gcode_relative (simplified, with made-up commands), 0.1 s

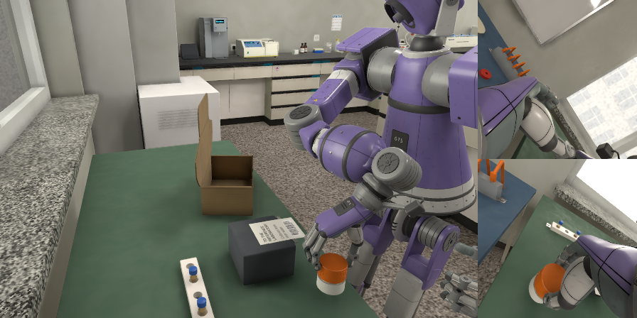R 391 167 991, 0 0 -100, 93 -38 0, 49, tips 17 16 124, 21 80 125, 4 79 125, -12 74 122. L 332 362 1107, 42 -90 8, -91 -42 0, 76, tips 15 -1 125, 21 -93 126, 4 -92 126, -13 -93 121. Base. Camera 808 583 1455, -41 -83 -39, -90 45 -1

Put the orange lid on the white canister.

T1 G91 G1 X-1.4 Y-2.9 Z9.4 A0.0 B-0.1 C10.0 S34.1
T2 G91 G1 X0.0 Y0.0 Z0.0 A0.0 B0.0 C0.0 S76.2
